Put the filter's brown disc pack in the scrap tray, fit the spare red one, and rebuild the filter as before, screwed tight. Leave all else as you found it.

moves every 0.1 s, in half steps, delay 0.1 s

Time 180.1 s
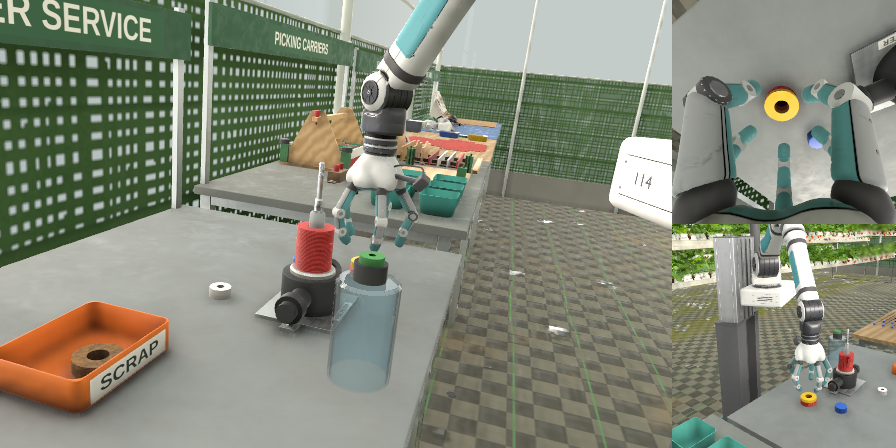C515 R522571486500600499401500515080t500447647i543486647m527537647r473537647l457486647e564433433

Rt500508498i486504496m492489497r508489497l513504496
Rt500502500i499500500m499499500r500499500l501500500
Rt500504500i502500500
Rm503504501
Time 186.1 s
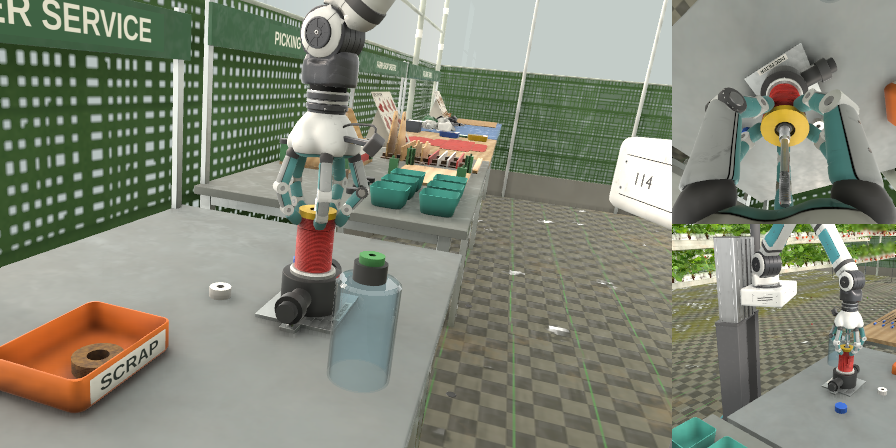C515 R498552444500600500402500520050t500467646i531490646m519527646r480526646l470490647e559417406

R503498499500504500500t500503499i495501499m497496499r503496499l505501499
Rt500499500i501500500m500501500r500501500l499500500
R503500499500502500500
R503500499500504500500t500499500m500501500r500501500
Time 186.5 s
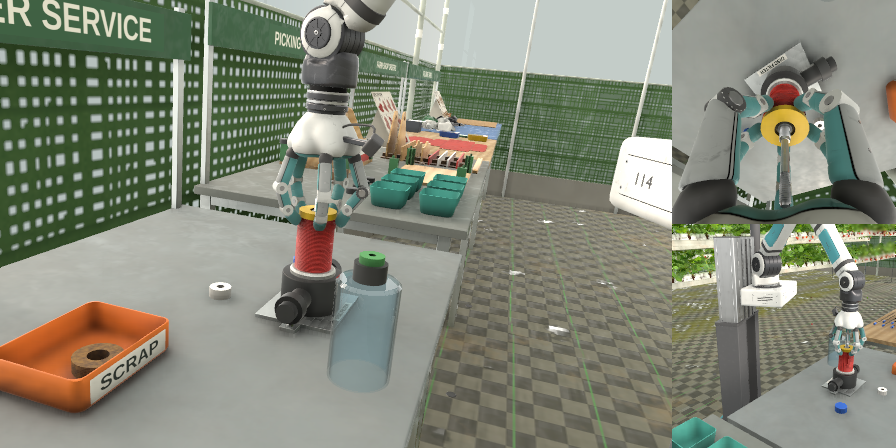C515 R498552444501600500402501522052t500466646i532489647m520528647r480527647l468490647e559417406

Ri501500500r499500500l499500500
R501500498499504502500t500497500i503499500m502502500r498502500l498499500
Rt500493500i507498500m504506500r496506500l492497500
R502498501500500500500t500491500i508497500m505507500r495507500l491497500
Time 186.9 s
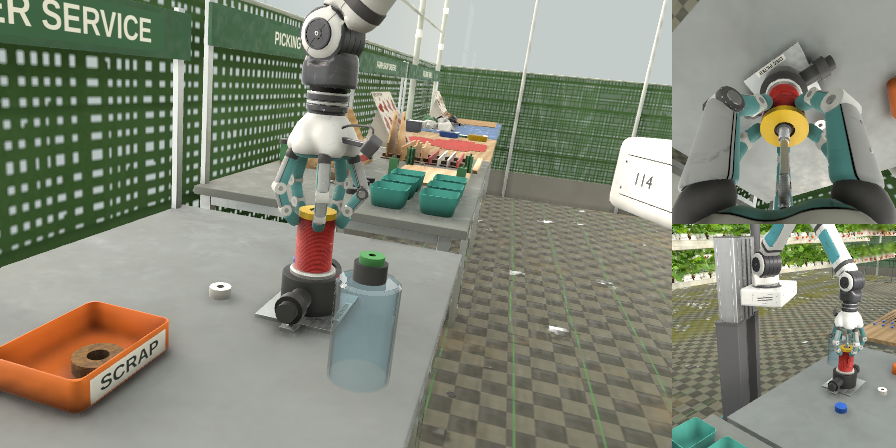C515 R498552444500600500403500525056t500464647i534489646m521529647r478528647l466489647e559417406

Rt500495500i506498500m503505500r497505500l493498500
Rt500498500
R503496499r500501500
R503482499l500500499
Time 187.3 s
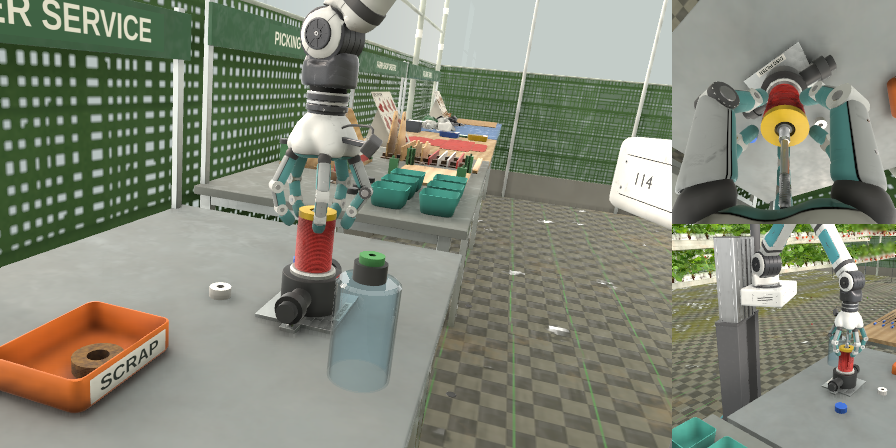C515 R498552444500600500403500525070t500457647i541487647m525535647r475534647l459487647e559417406

R503464499500498500500
R502440501500496500500
R502420501500496500500
R500408500500494500500
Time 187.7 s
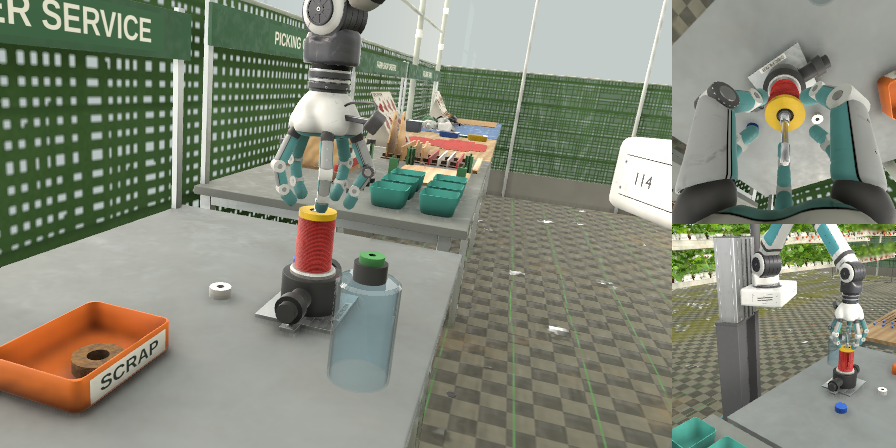C515 R498542444500600500403500523070t500457647i541487647m525535647r475534647l459487646e562414404

R501410498500492500500t500502500i499501500m499498500r501498500l501500500
R492424499500480500500t500505500i495502500m497495500r503495500l504501500
R480442501500464500500t500508500i492503500m495492500l508502500
R462470505500456500500t500505500i494502500m497495500r503496500l510503500
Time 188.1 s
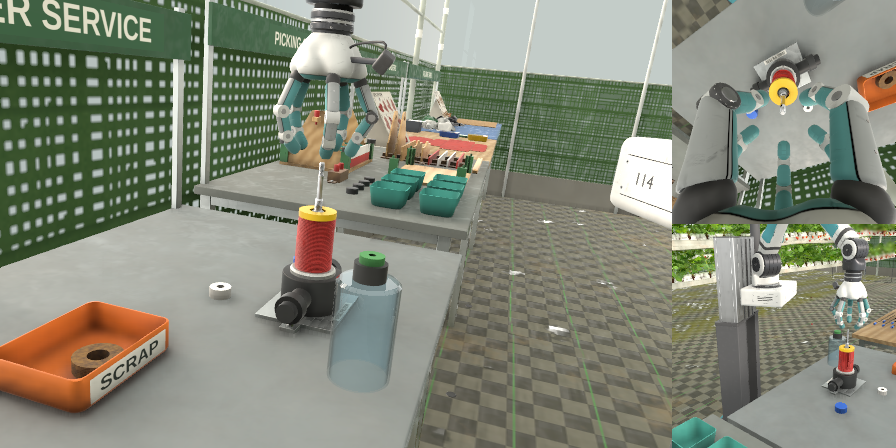C515 R497524444500600500401500510064t500460647i539488647m523533647r476532647l461487646e570407399

R441496508500450500500t500505500i495501500m497495500r504496500l504501500
R429528507500440500500t500504500i496501500m498497500r504496500l504502500
R423552507500430500500t500503499i496501499m497496499r503497499l502501499
R429568507500426500500t500507498i490503497m493491496r506492496l509503497
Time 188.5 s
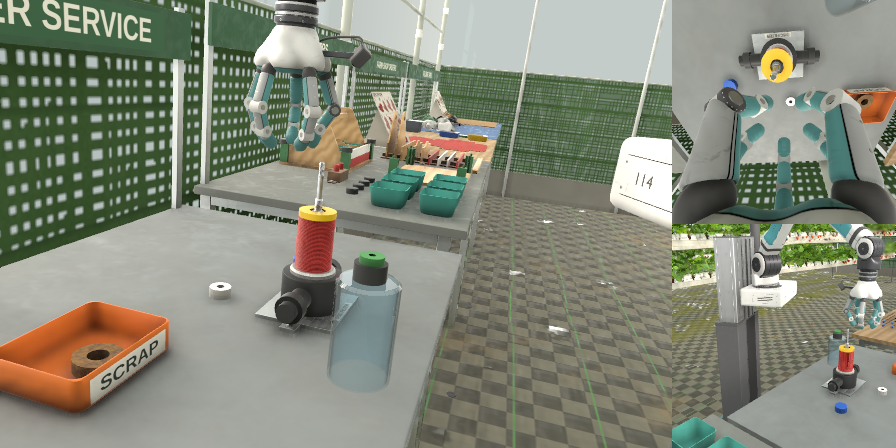C515 R485525445500600500403500475052t500466647i533489647m520527647r480528647l467489646e563412401

R438576506499426502500t500501500i499500500m499499500r500499500l501500500
R447582506499426502500t500503499i496501498m497496498r503495498l504501499
R456588505501426503500t500498501i503499502m503504502r498503502l497499502
R464594504501426503500
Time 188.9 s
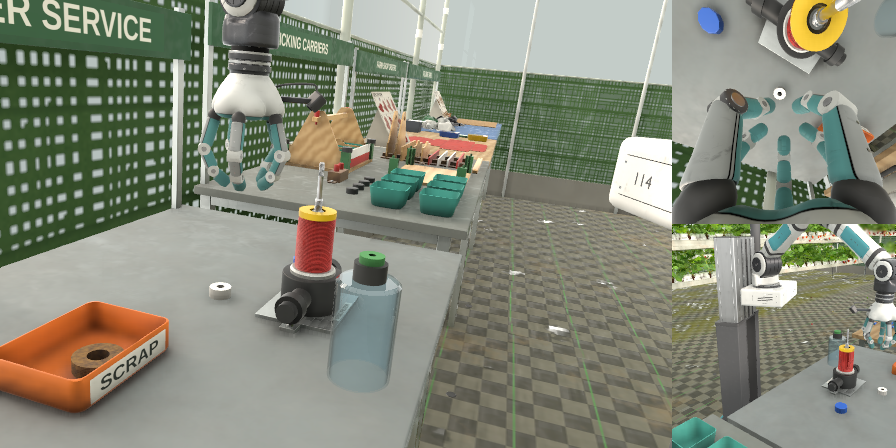C515 R469544447501600499438500421041t500470645i528491645m516522645r483523645l472491645e548427407

R471596502501426503500
R480596501501428503500
R489588500499432502500
R496566500499450502500
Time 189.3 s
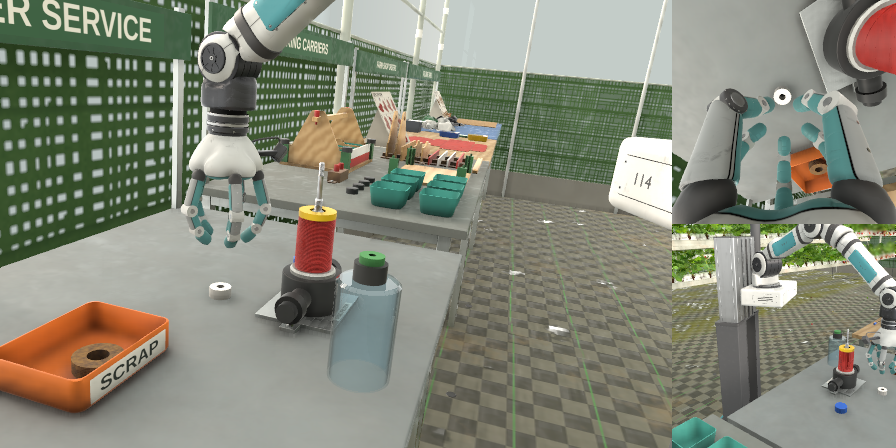C515 R463563447501600500483500401047t500468646i530490647m519526647r482526647l470490647e538442410

R500540500501468503500
R503516499502484501500
hold
hold
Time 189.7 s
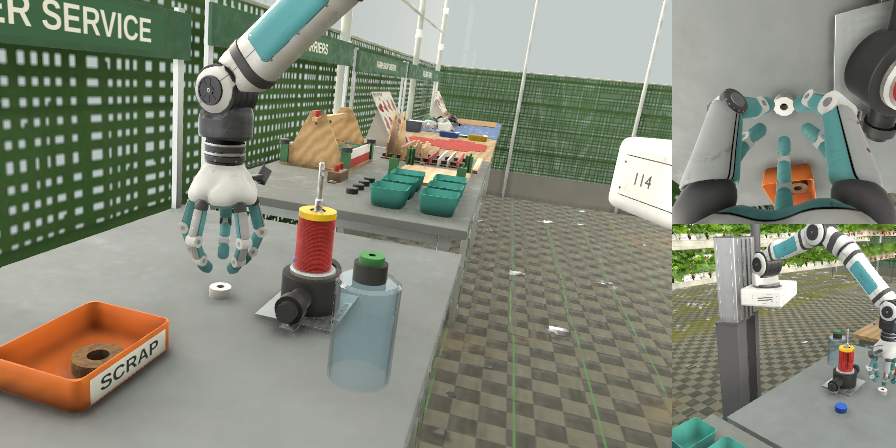C515 R463574448501600500511500401047t500468646i530490647m519526647r482526647l470490647e535449412

R503512499
R503528499
R502538501
R502540501
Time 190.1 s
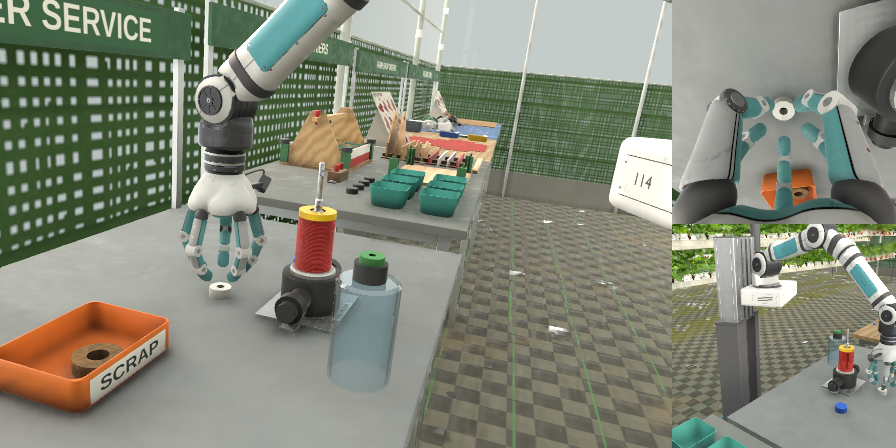C515 R463578448501600500511500401047t500468646i530490647m519526647r482526647l470490647e535451412

R503534499
R503522499t500501500i498501500m499498500r501498500l502501500
R500508500499502502500t500504500i494502500m497496500r503496500l505502500
Rt500508500i491503500m495493500r505493500l508503500
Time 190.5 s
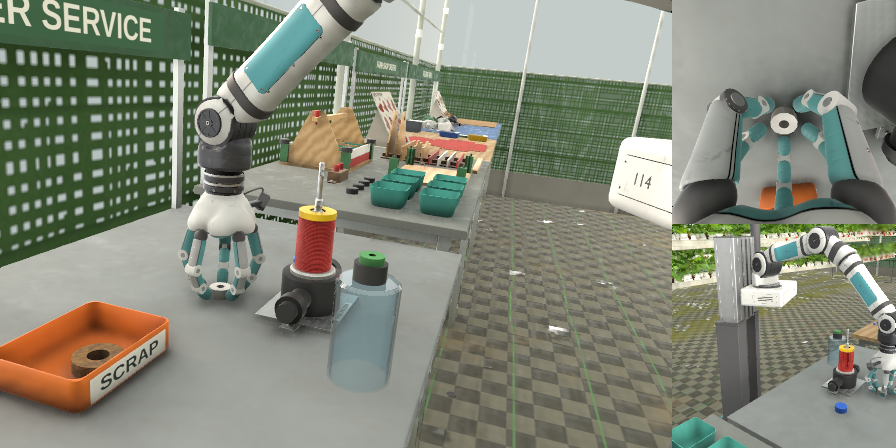C515 R463585448500600500510500401046t500469646i529490647m518525647r482525647l470490647e533456413

R503498499500504500500t500510501i489504500m493491500r506491500l510503500
Rt500510501i494502500m497495500r503496500l505501500
R503498499500504500500t500504500i494502500m496495500r503495500l505502500
Rt500505497i493502496m496494496r504495497l506502497
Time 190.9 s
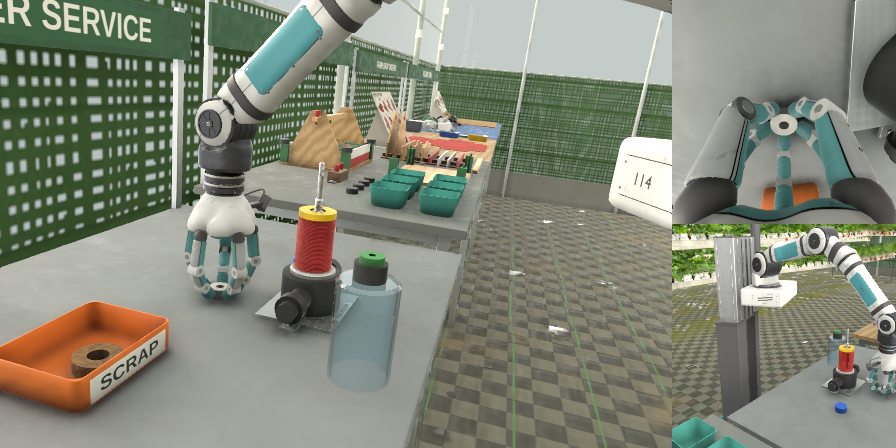C515 R463585448500600500508500400030t500478648i521493648m514519648r486519647l478493647e533457413

Rt500512493i482506490m489484490r511485491l517505491
Rt500519489i474508483m484477483r516478483l525508484
Rt500521488i472509481m483475481r517476481l527509482
R501496498t500521487i471509480
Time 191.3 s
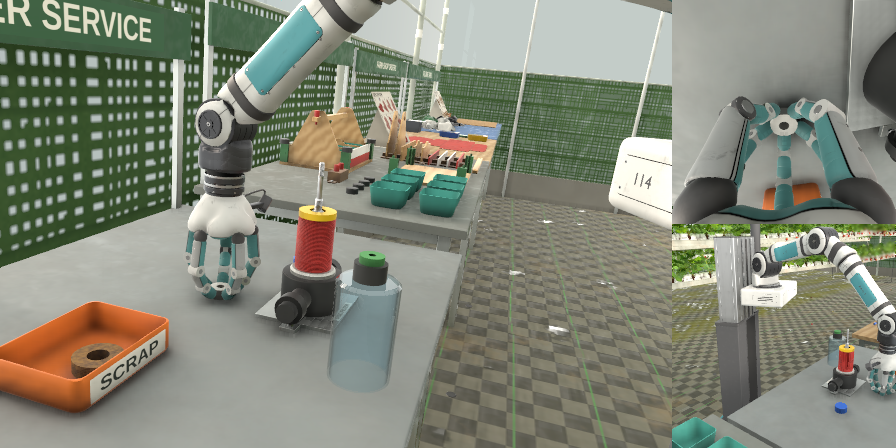C515 R463585448500600500507500400027t500479647i520494647m512518647r488517646l480493646e533457413

Rm483475481
Rl526510483
R503492499500498500500
R503480499500494500500
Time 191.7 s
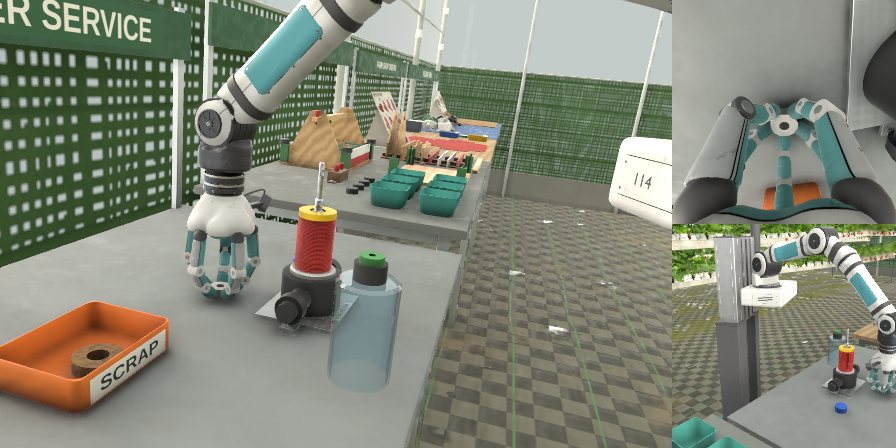C515 R463585447500600500507500400026t500479646i520494647m512518647r488517646l481493646e533457413

R502460501502490501500
R503434499502486501500t500520488m484474480r516476482
R507414498500482500500
R513402499498476499500
